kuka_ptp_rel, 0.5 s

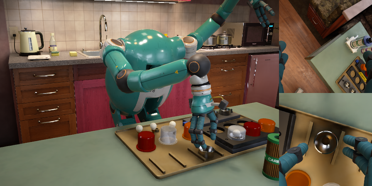R joints 94 36 -26 57 49 -100 99, 706 -197 57, 20 6 -98, 27 -96 0, 60, tips 0 -39 146, 12 38 147, -12 38 147. L joints 91 130 -23 102 -72 93 -26, 397 495 431, 60 19 -78, 65 -68 34, 126, tips 0 75 145, 12 -74 147, -12 -74 147. Torso joints 377. Base. Camera 1233 -755 418, -83 49 -27, 50 86 1

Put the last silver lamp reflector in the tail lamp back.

R: PTP_REL {A1 -1.83, A2 -0.60, A3 -0.16, A4 0.06, A5 -0.70, A6 1.82, A7 -0.06}
R: GRIP(52.7)
R: SET_thumb({thumb_x 0.0, thumb_y 4.1, thumb_z 0.0})
R: SET_index({index_x 0.0, index_y -3.6, index_z 0.0})
R: SET_middle({middle_x 0.0, middle_y -3.8, middle_z 0.0})
